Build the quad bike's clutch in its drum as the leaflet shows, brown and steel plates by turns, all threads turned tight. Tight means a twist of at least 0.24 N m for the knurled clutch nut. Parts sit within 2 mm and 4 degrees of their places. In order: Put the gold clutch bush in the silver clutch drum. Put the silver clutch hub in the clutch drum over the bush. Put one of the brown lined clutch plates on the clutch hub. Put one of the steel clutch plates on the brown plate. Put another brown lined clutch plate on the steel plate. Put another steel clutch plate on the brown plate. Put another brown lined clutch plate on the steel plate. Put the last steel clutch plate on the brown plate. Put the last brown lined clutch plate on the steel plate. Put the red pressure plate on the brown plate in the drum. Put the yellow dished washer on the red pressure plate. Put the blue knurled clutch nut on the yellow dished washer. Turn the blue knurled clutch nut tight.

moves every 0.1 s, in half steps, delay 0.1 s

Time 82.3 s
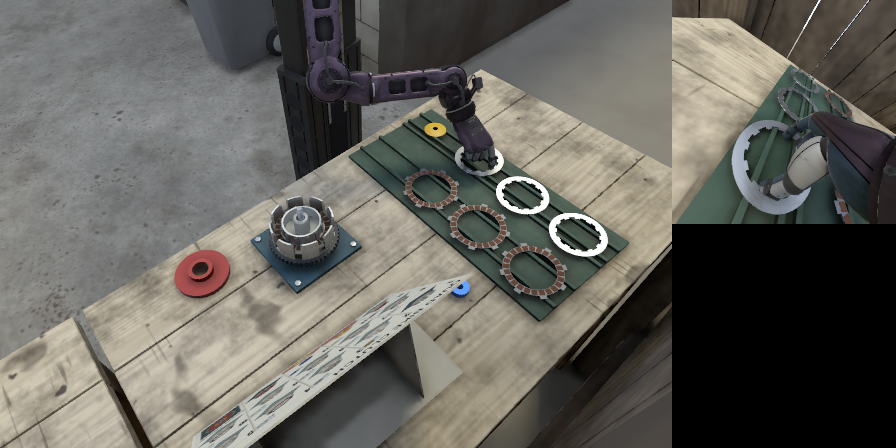C551 R572693449512599508550501413040t514505605i516581606m505534554r492532550l482532546e487642460

R501500504e497528556
R501500504500500500500e500530566
Re504530571
Re508526569
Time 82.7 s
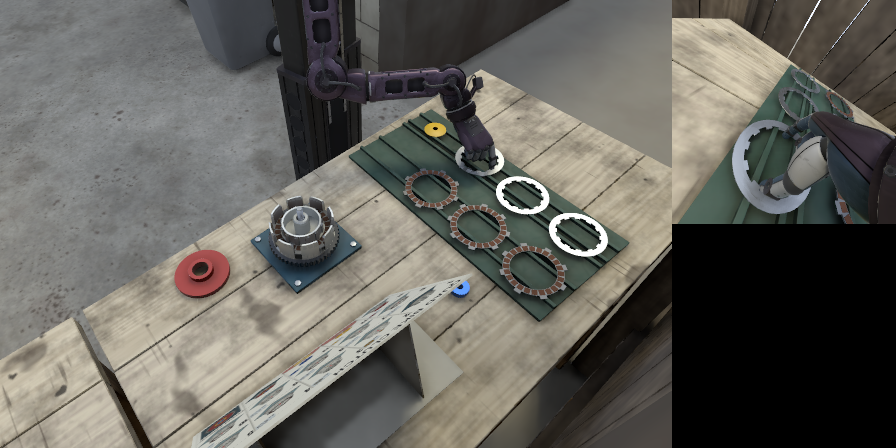C551 R573693449512599509550501413040t514505605i516581606m505534554r492532550l482532546e487646469

Re505516551
hold
hold
R500500500
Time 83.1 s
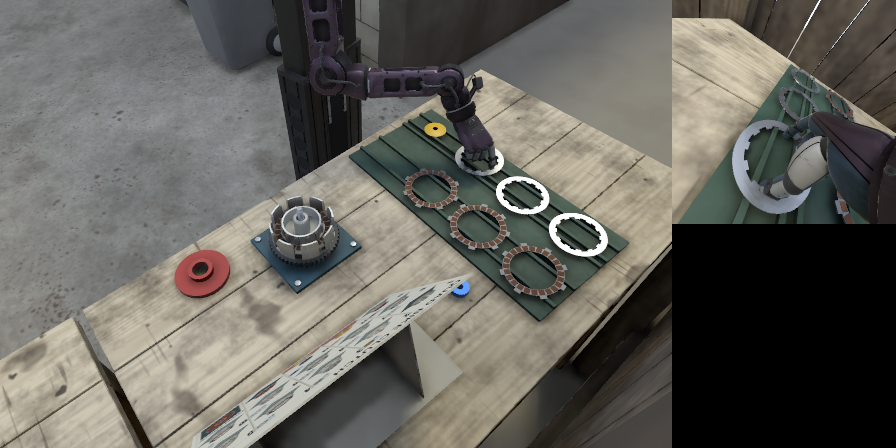C551 R573693449512599509550501413040t514505605i516581606m505534554r492532550l482532546e488650479

hold
hold
R501466502
R499434496
R492414471500496500500
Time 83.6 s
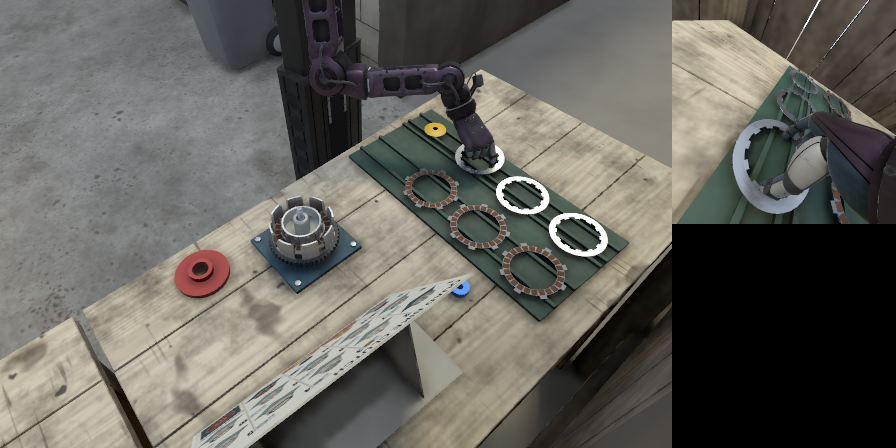C551 R572689449512599508550501413040t514505605i516581606m505534554r492532550l482532546e488650479

R483418445500492500500
R473428418500490500500
R469444407500492500500
R463456403500494500500
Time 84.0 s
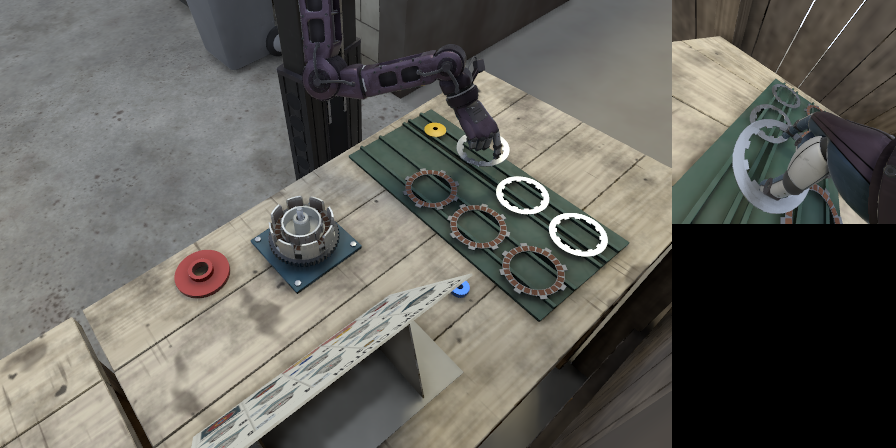C551 R568674437512599509554501416040t514505605i516581606m505534554r492532550l482532546e486646470

R461460401500494500500
R455464403
R449468403500496500500
R440472409500496500500
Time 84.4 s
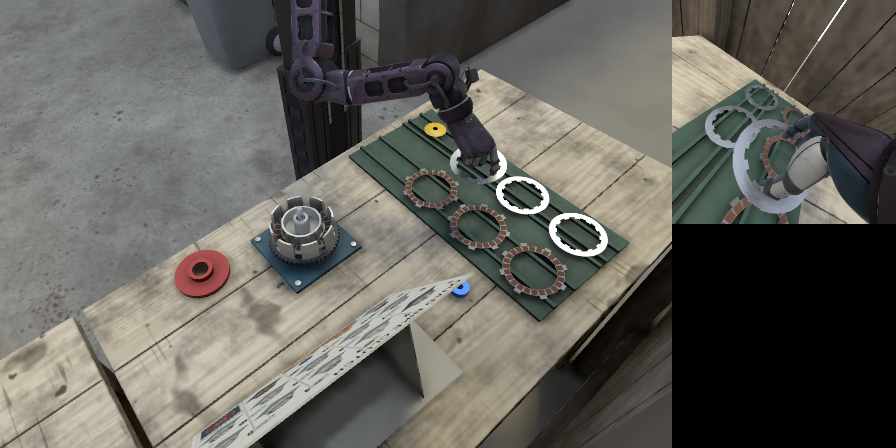C551 R560667417512599510557501418040t514505605i516581606m505534554r492532550l482532546e481640457

R435474411498494501500
R426476418498494501500
R418478425
R410480436500496500500
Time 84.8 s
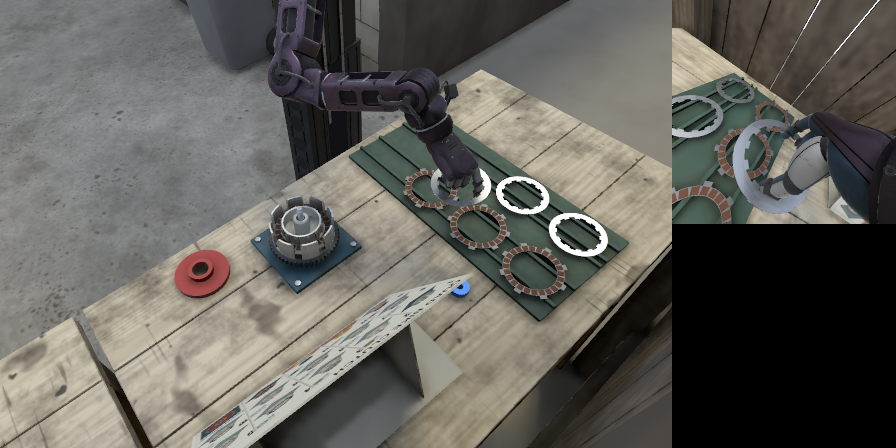C551 R546662399511599510560501420040t514505605i516581606m505534554r492532550l482532546e472632449

R405484447500494500500
R398486458500494500500
R391488468498494501500
R389490480
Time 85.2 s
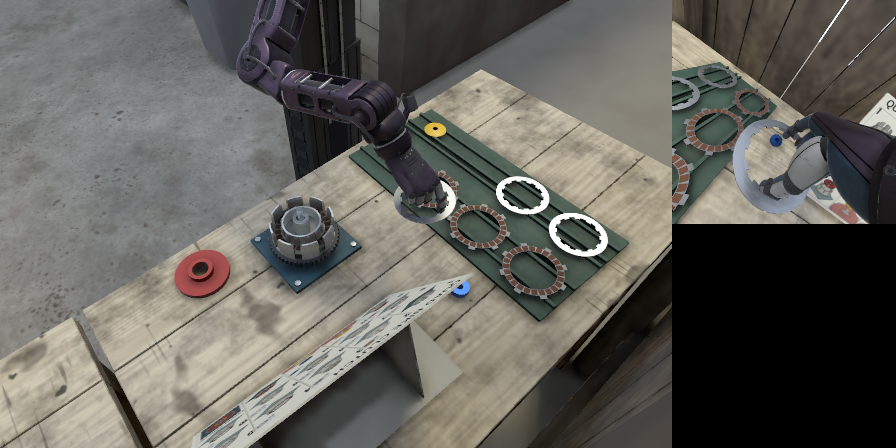C551 R527659389511599510563501422040t514505605i516581606m505534554r492532550l482532546e459623446

R386492489500496500500
R386496500501494502500
R388498508501494502500
R389502516501494502500
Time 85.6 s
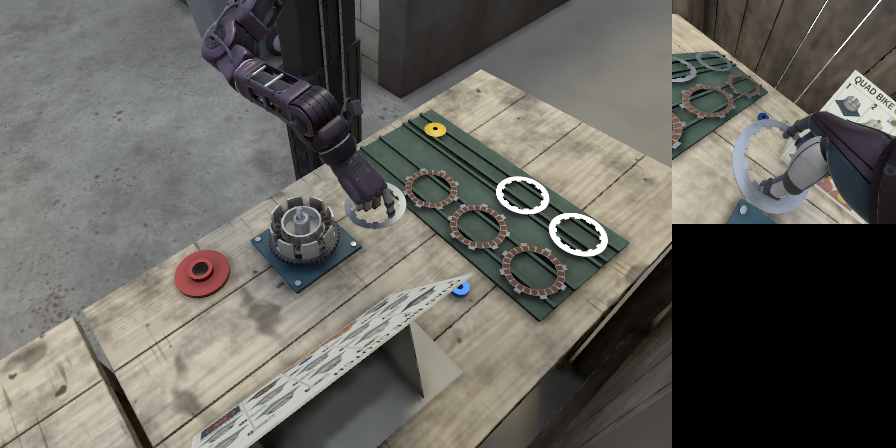C551 R504658387510599510566501425040t514505605i516581606m505534554r492532550l482532546e444616450

R388504520500494500500
R389510527501494502500
R393516527501494502500
R415522524501492502500
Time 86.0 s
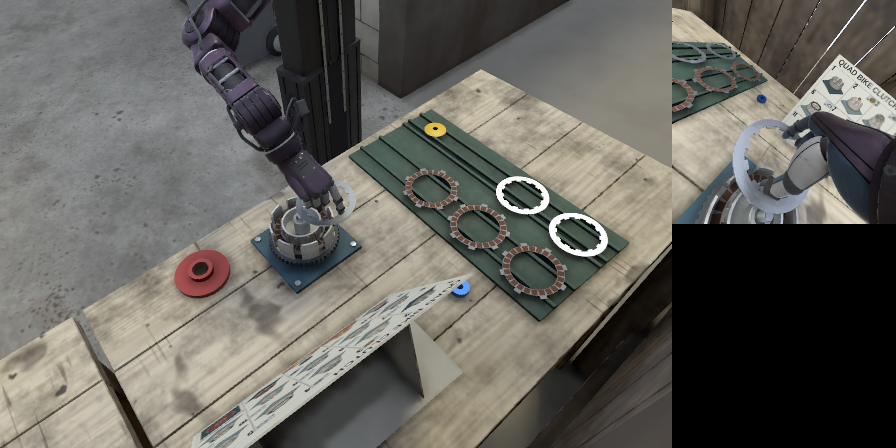C551 R482659390510599510569500428040t514505605i516581606m505534554r492532550l482532546e433614460

R439526519503492501500
R470520513503494501500
hold
hold
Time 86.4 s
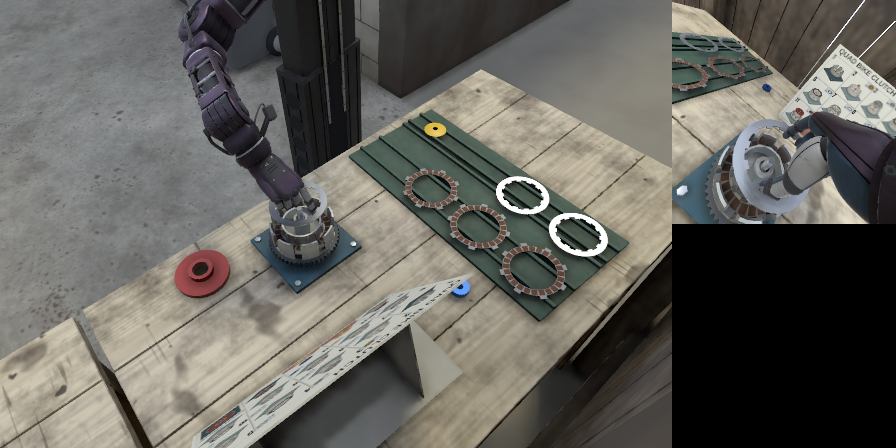C551 R470663393510599511572501431040t514505605i516581606m505534554r492532550l482532546e430615466

hold
R503498501
hold
R503502501498500501500
R503518503495500504500
R503536503494498506500
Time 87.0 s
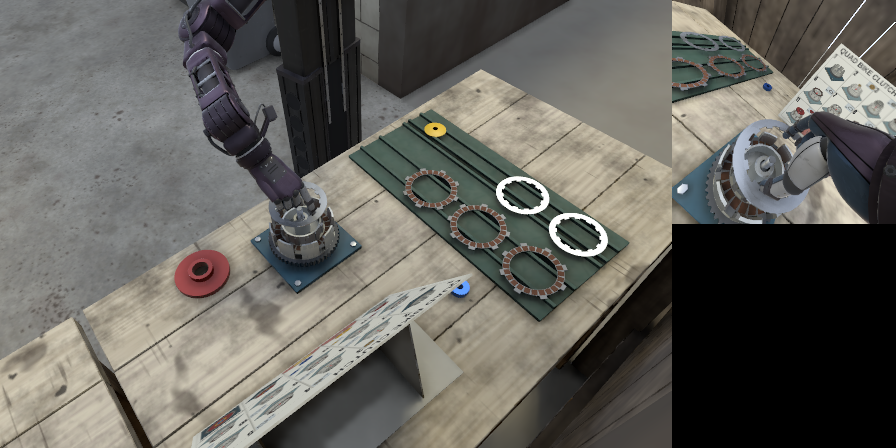C551 R471663393509599511572501431040t514505605i516581606m505534554r492532550l482532546e430615467

R503548503494500506500
R503548501497500503500
R503534501
R503518501
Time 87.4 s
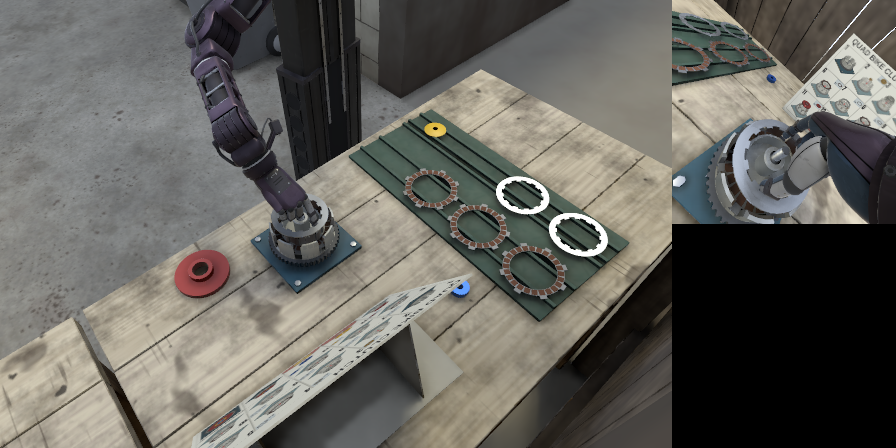C551 R470673394506600508572501431040t514505605i516581606m505534554r492532550l482532546e431619468

hold
hold
hold
Rt498505499i502493501
Rt497506499
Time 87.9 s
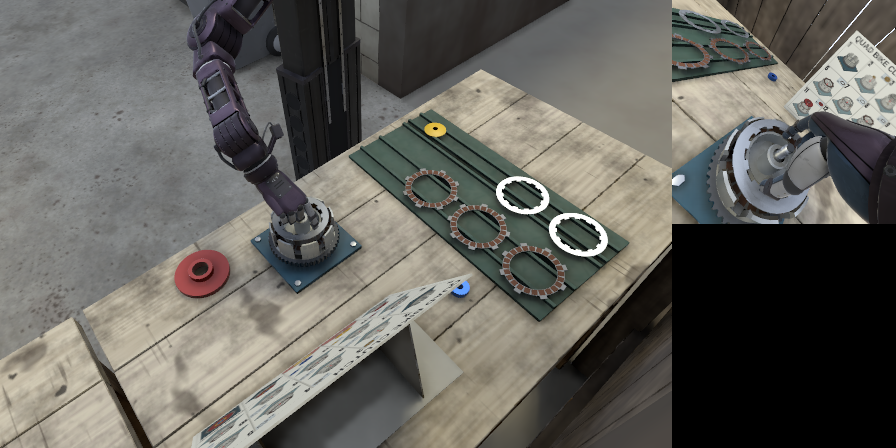C551 R471674394506600508572501431040t514505605i516581606m505534554r492532550l482532546e432620468

Rt497506499
Rt499503500i500497500
hold
Rt501500500
hold
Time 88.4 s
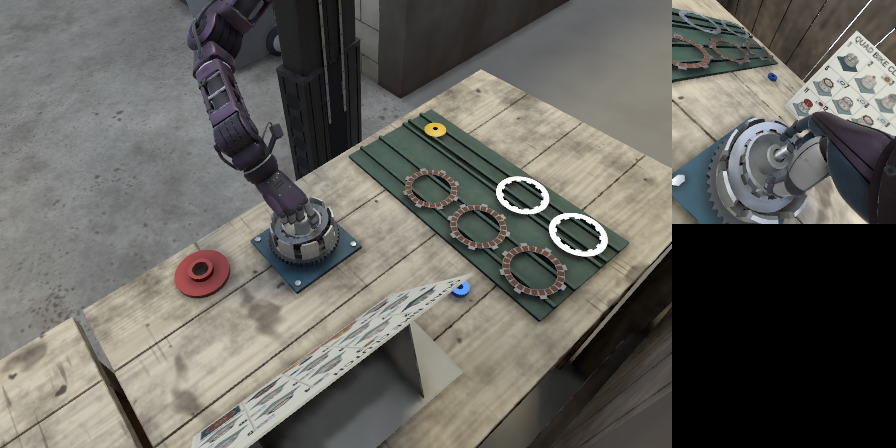C551 R471674394506600508572501431031t512511604i518574606m505534554r492532550l482532546e432620468

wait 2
R503492501
R503488501502498499500
R506488498505488496500
R507492495506478494500
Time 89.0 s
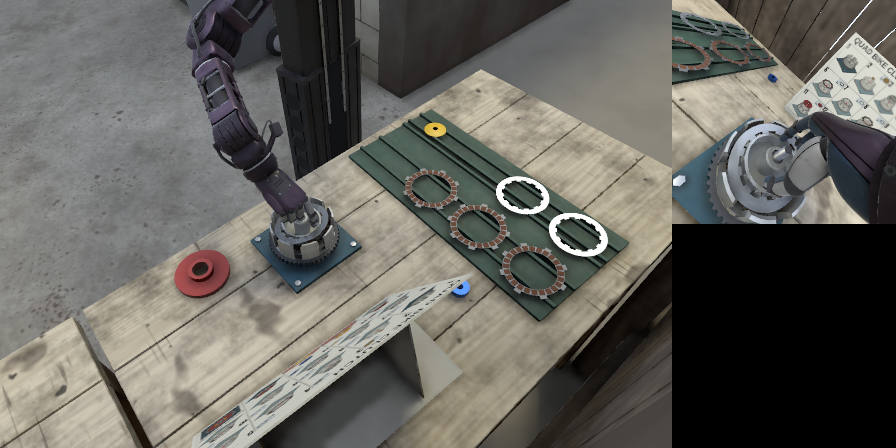C551 R471673394506599509573501432031t512511604i518574606m505534554r492532550l482532546e432619468

R508494497504472494500
R506496498503472497500
R504498501502482499500
hold
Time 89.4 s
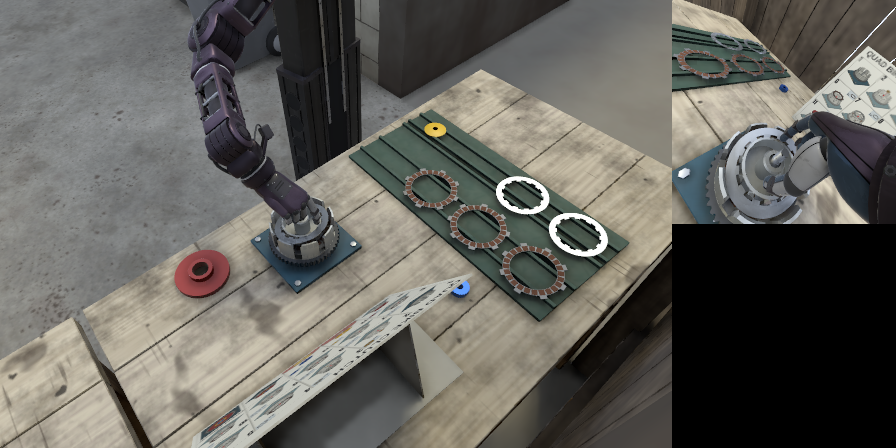C551 R472672393508599513584501446031t512511604i518574606m505534554r492532550l482532546e434618463

hold
Rt500499500i500506499
Ri499506500
Rt500498501
Ri500504500
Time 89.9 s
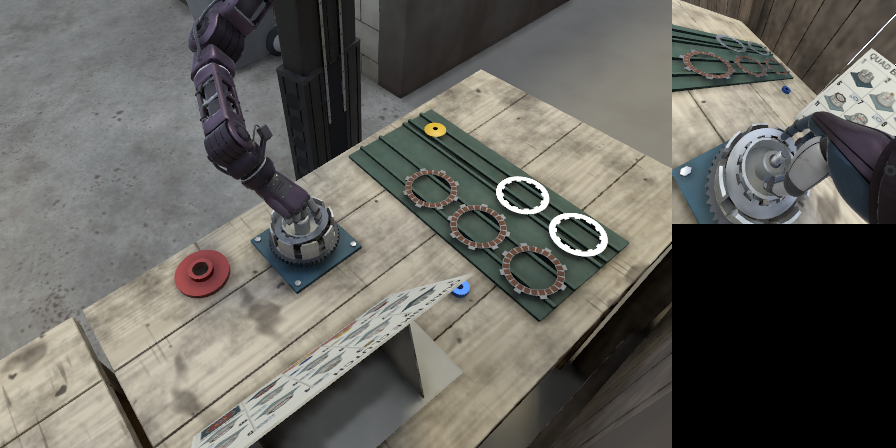C551 R472672393507599513585501447034t512510604i518579606m505534554r492532550l482532546e435618461

Rt501499500i500506499
Ri500506499
Ri500506499
hold
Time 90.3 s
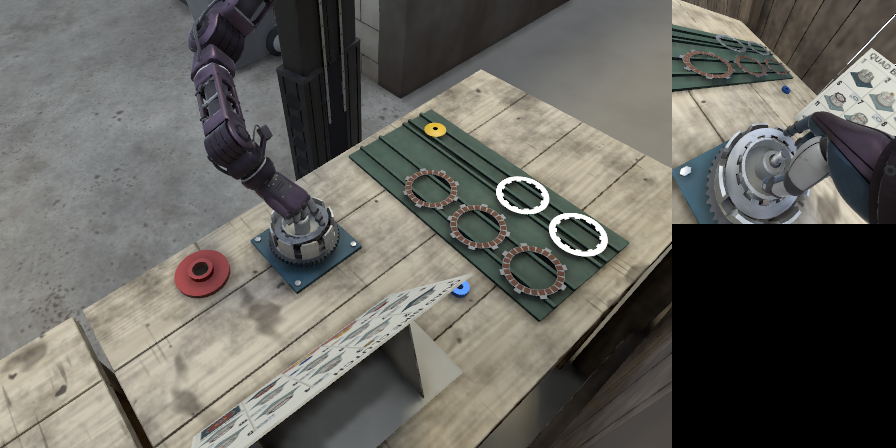C551 R472672393507599513585501447039t513509604i517587605m505534554r492532550l482532546e435618462

hold
R503500501
R503502501
R503504501
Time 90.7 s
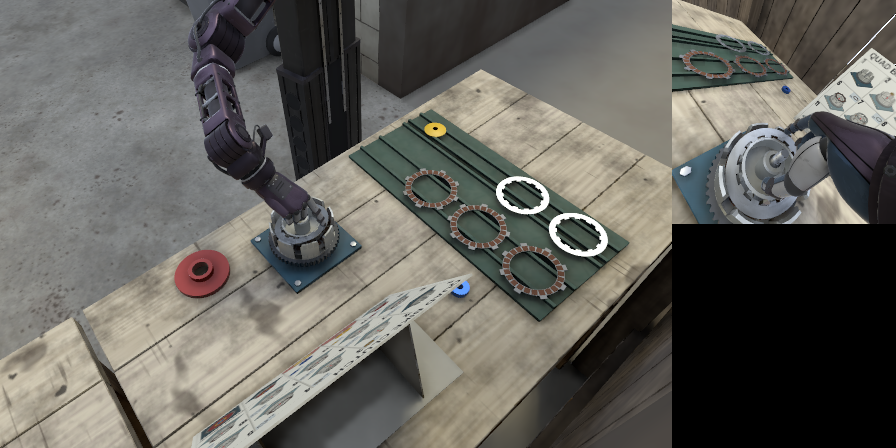C551 R472672393507599513585501447040t513509604i518589604m505534554r492532550l482532546e435618462

R503506501
R503506501
R501506502
R501504502
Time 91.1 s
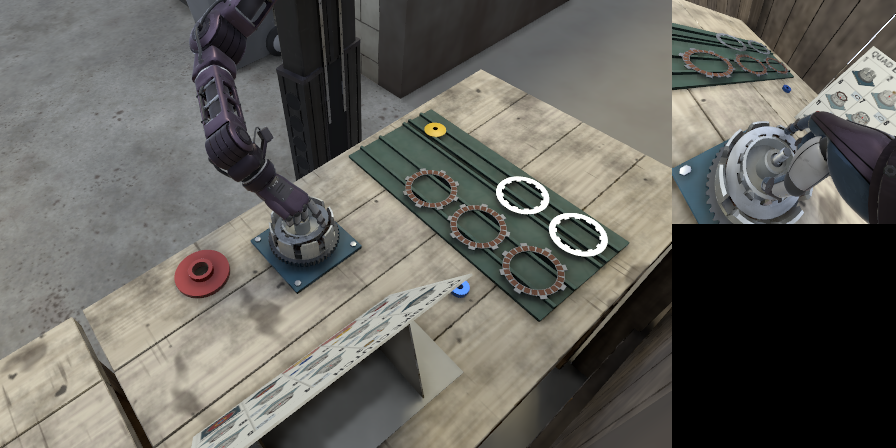C551 R472673393507599513585501447040t513509604i518589604m505534554r492532550l482532546e435618461

R503504501
Ri500494502
R504502501i500493503
R504502501
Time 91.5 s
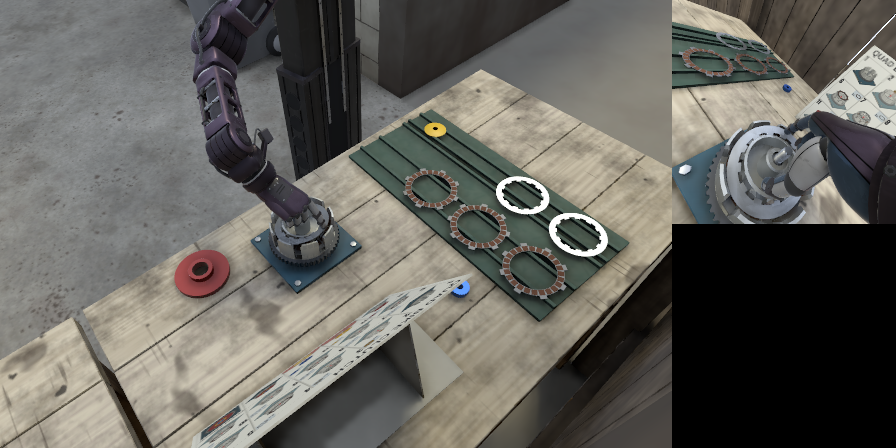C551 R472674393507599513585501447040t513509604i518588605m505534554r492532550l482532546e436619461

R504502501i500493502
Ri500498500
R504500501i500506498
Ri500513495
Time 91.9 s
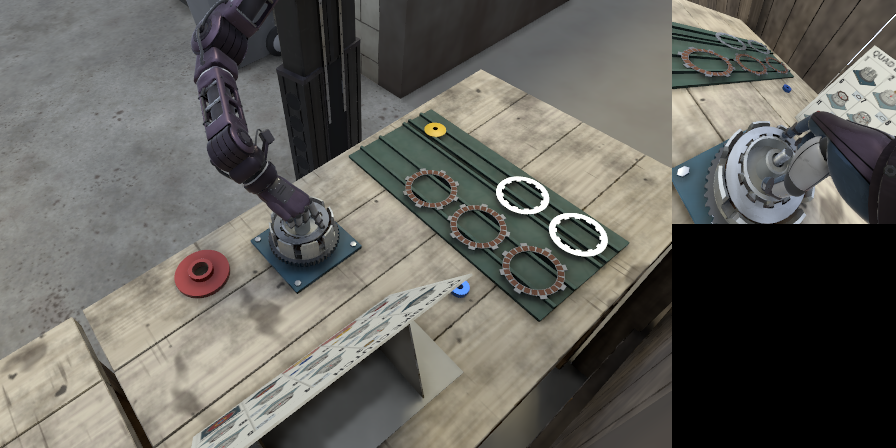C551 R472674393508599513585501447037t513509604i518582606m505534554r492532550l482532546e436619461

Ri500511496
Ri500509496
Ri500502499
Ri501500500
Ri500499500
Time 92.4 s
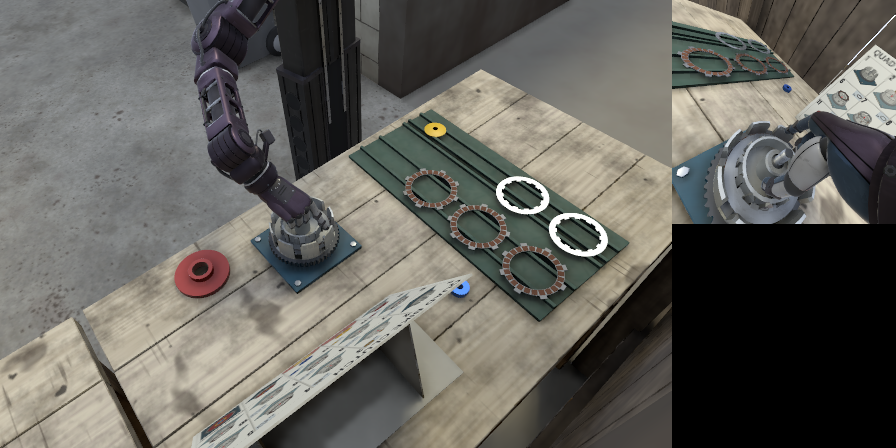C551 R472674393507599513585501447041t513509604i517590604m505534554r492532550l482532546e436619461

hold
E498500
E482501
E452503
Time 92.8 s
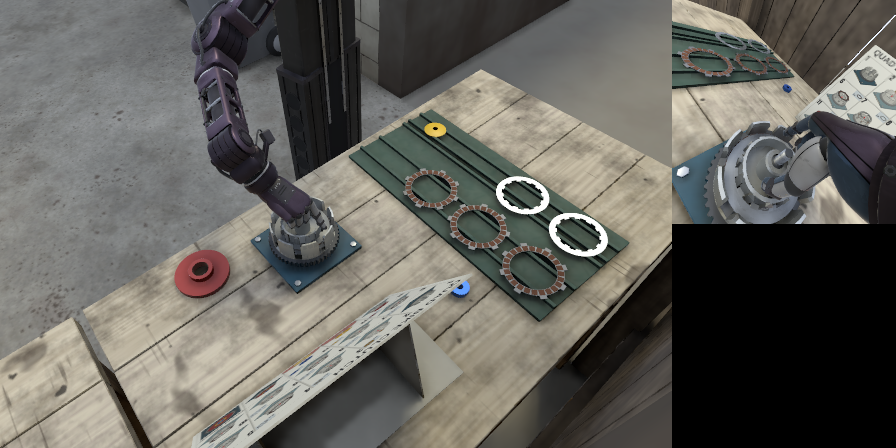C551 R472674393507599513585501447039t513508604i517586605m505534554r492532550l482532546e436619461

E418505
E392506
E384507
E396506
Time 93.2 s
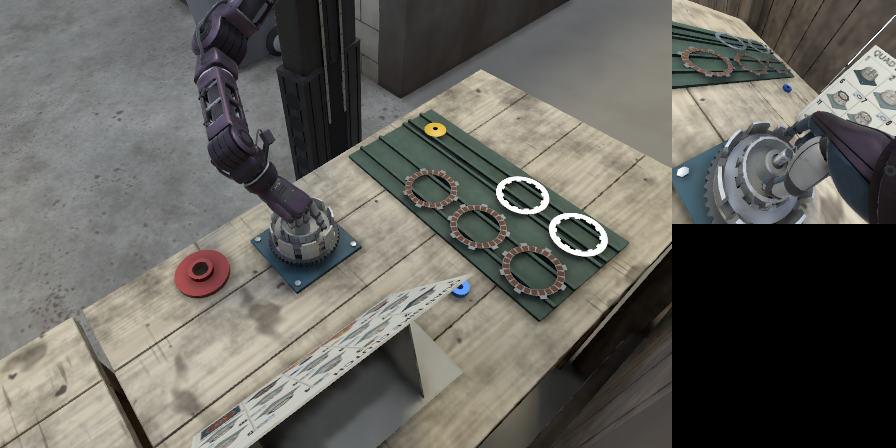C551 R472674393507599513585501447039t513509604i517586605m505534554r492532550l482532546e436619461

E425504
hold
hold
hold
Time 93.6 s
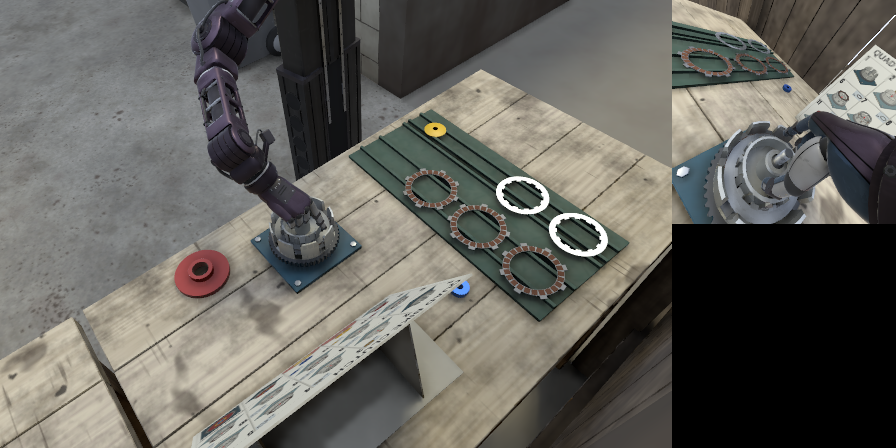C551 R472674393507599513585501447039t513509604i517586605m505534554r492532550l482532546e436619461

hold
hold
hold
R502494501
R502464501
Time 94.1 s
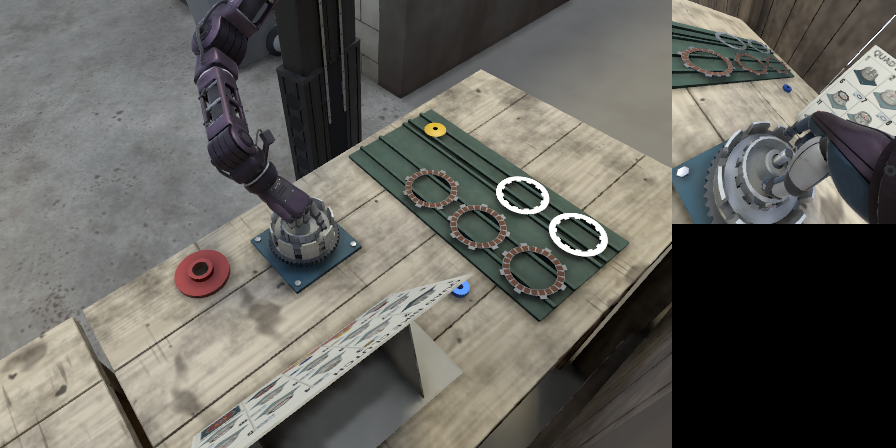C551 R472674393507599513585501447039t513509604i517586605m505534554r492532550l482532546e436619461

R508434503
R533422515500504500500
R565436532500508500500
R592460545500510500500
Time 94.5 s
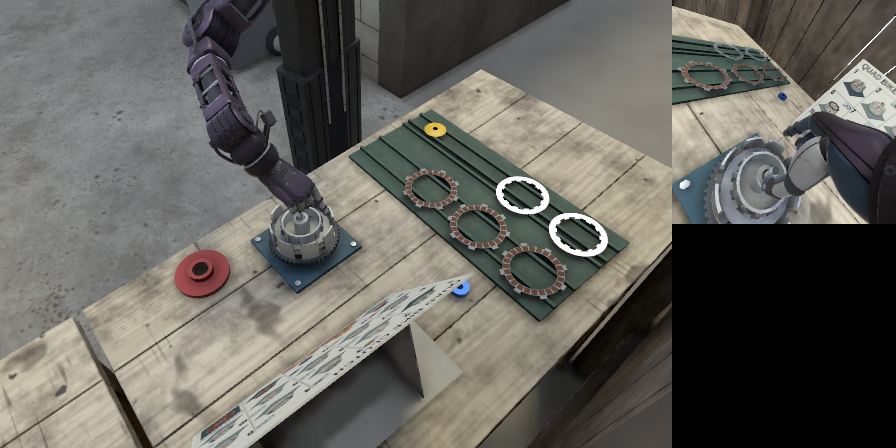C551 R476663394507599513584501446039t513509604i517586605m505534554r492532550l482532546e433615462

R605486551500508500500e500504504
R609502552500506500500
R611510553501506498500
R611516553501506498500
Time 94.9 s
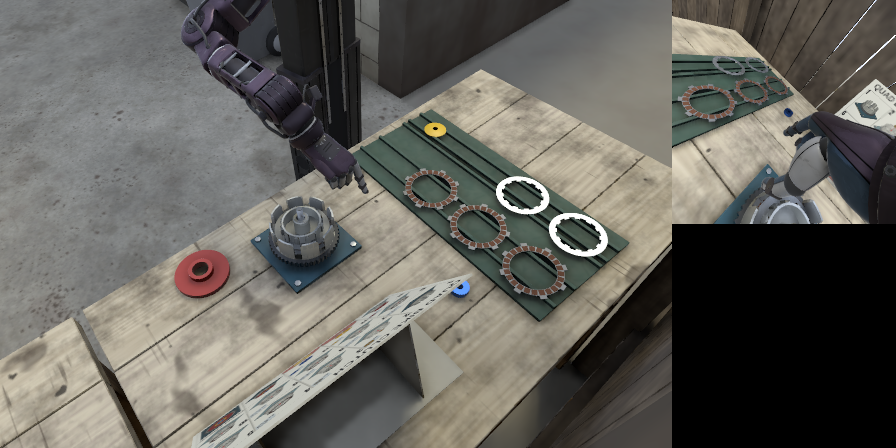C551 R496660404507599512581501441039t513509604i517586605m505534554r492532550l482532546e432615463

R611522553501506498500
R608528551
R607534552498506499500
R603542550500506500500
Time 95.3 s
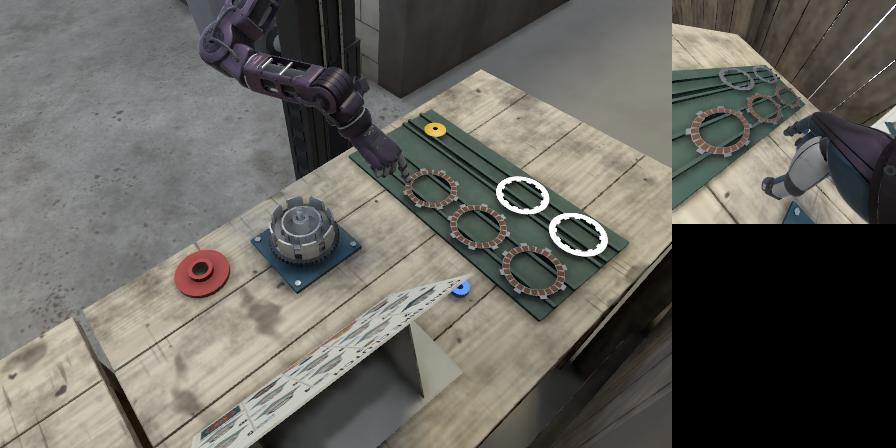C551 R517665414508599512579502438039t513509604i517586605m505534554r492532550l482532546e439622460

R600548548501506498500e578570520
R592562545501506498500e579570529
R583572542498508499500
R555572529
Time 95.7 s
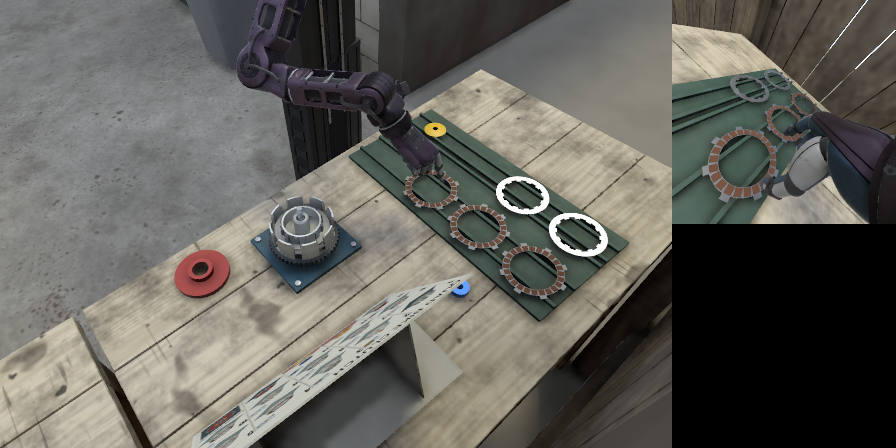C551 R537676423509599513576502435039t513509604i517587605m505534554r492532550l482532546e454635463

R531562518500504500500
R512540508
R503516502500502500500
hold
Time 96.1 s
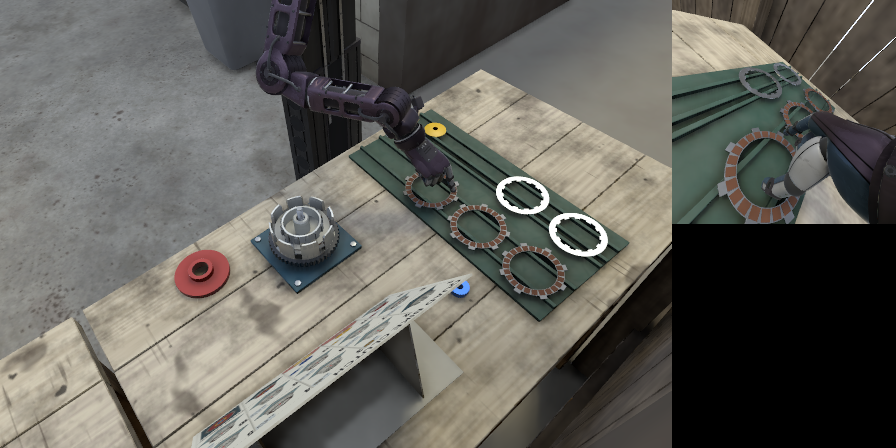C551 R543686426509599512574502433039t513509604i517587605m505534554r492532550l482532546e462642468

hold
hold
Ri501501499
Ri501498501
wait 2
Ri500499500
hold
Ri500498500
Ri500495500
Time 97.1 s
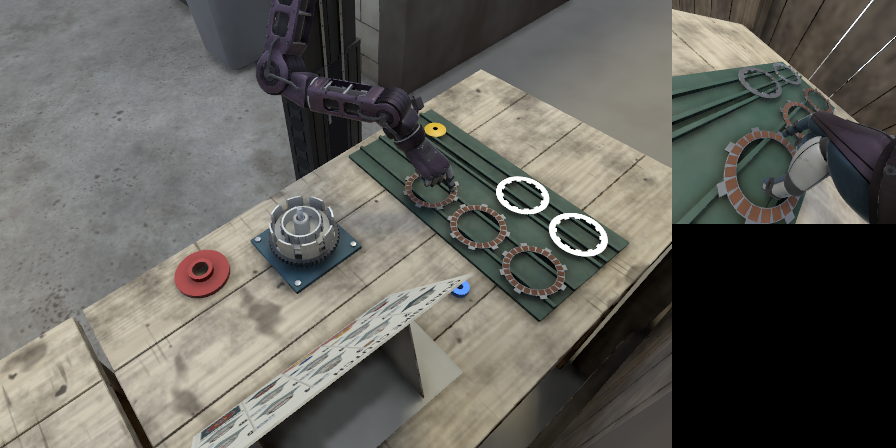C551 R542686426509599512574501433038t513509604i518584606m505534554r492532550l482532546e462642469

Ri500494501
Ri500494500
Ri500494500
Ri500495500
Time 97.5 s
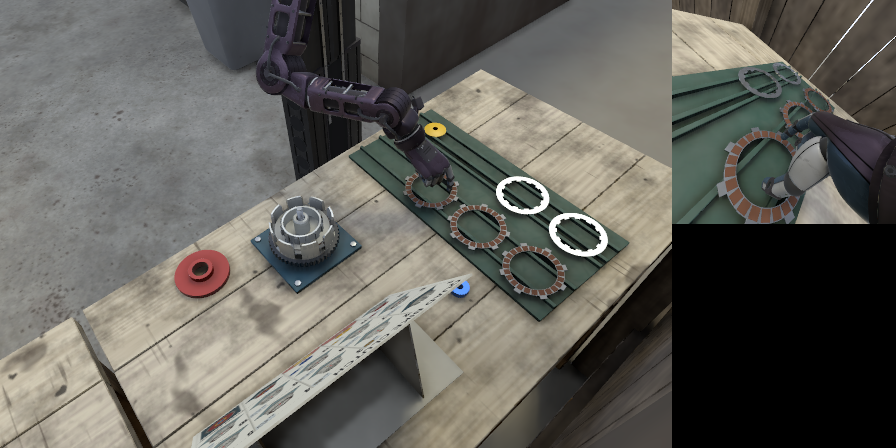C551 R542686426509599512574501433034t513509604i518577606m505534554r492532550l482532546e462642469

Ri500495499
Ri500496499
hold
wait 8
R498514503498514499500
